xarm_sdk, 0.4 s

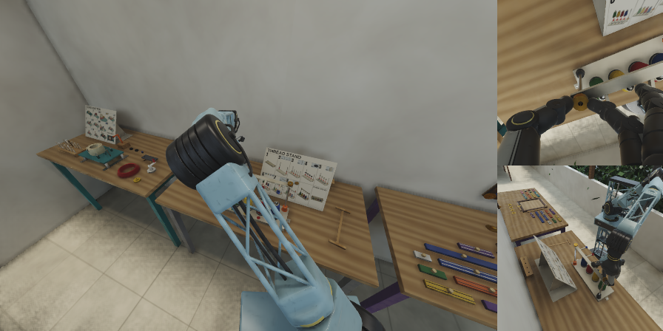R 734 327 233, 0 0 -100, -70 -71 0, 20, tips 0 -22 175, 30 95 176, 0 21 177, -30 95 176. Base. Camera 25 207 827, 77 3 -64, 3 -100 0
arm.set_servo_cartesian([733.9, 327.4, 232.7, -180.0, 0.3, -44.4])
arm.set_gripper_position(110)
arm.move_thumb(0.0, -22.4, 175.1)
arm.move_index(30.3, 95.1, 176.2)
arm.move_middle(0.0, 20.7, 177.0)
arm.move_ring(-30.3, 95.0, 176.3)
base.move(0.0, 0.0, 0.0)

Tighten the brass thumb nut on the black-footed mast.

arm.set_servo_cartesian([734.3, 326.7, 233.5, -180.1, 0.3, -80.5])
arm.set_gripper_position(29)
arm.move_thumb(0.0, 0.6, 165.3)
arm.move_index(30.3, 95.8, 175.7)
arm.move_middle(0.0, -12.7, 161.0)
arm.move_ring(-30.3, 94.9, 176.3)
